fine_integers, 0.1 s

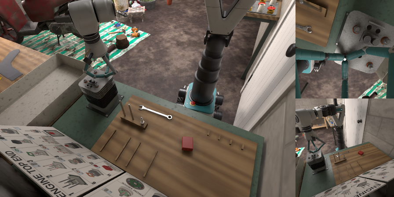R 470 -456 148, 0 0 -100, -33 -94 0, 7, tips 0 -8 165, 9 6 166, -9 6 166. Base. Camera 905 -74 662, -57 -25 -78, -32 94 -7
47004,-45607,14843,-30941,5285,51,670,0,-804,16515,900,571,16625,-895,559,16639,0,0,0

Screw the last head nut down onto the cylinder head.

46960,-45586,14705,-30449,7813,-36,0,0,-603,16515,100,271,16225,-195,159,16239,7,-8,0
